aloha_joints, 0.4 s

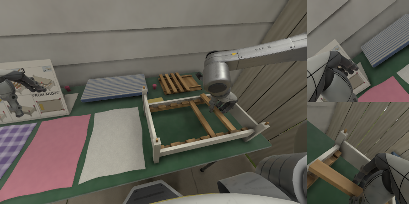R joints 101 86 -104 132 -102 101 -29, 404 -383 104, 2 -1 -100, 5 -100 1, 19, tips 15 30 134, 26 65 136, 7 66 135, -11 67 131. L joints 41 97 -18 121 -95 76 -138, 492 353 232, 0 0 -100, -100 0 0, 104, tips 9 10 133, 25 -112 135, 6 -113 135, -11 -113 131. Torso joints 568. Base. Head -12 46. Camera 132 -16 507, 68 -14 -72, -21 -98 0
[0.723, 1.689, -0.306, 2.105, -1.651, 1.324, -2.410, 1.00, 0.009, 0.010, 0.133, 0.025, -0.112, 0.135, 0.006, -0.113, 0.135, -0.011, -0.113, 0.131, 1.755, 1.493, -1.822, 2.310, -1.774, 1.760, -0.510, 0.18, 0.015, 0.030, 0.134, 0.026, 0.065, 0.136, 0.007, 0.066, 0.135, -0.011, 0.067, 0.131, 0.568, 0.000, 0.000, 0.000, -0.208, 0.802]

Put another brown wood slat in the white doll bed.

[0.723, 1.689, -0.306, 2.105, -1.651, 1.324, -2.410, 1.00, 0.009, 0.010, 0.133, 0.025, -0.112, 0.135, 0.006, -0.113, 0.135, -0.011, -0.113, 0.131, 1.750, 1.496, -1.823, 2.320, -1.772, 1.761, -0.504, 0.04, 0.017, 0.048, 0.129, 0.023, 0.053, 0.132, 0.006, 0.060, 0.132, -0.011, 0.066, 0.130, 0.568, 0.000, 0.000, 0.000, -0.207, 0.802]
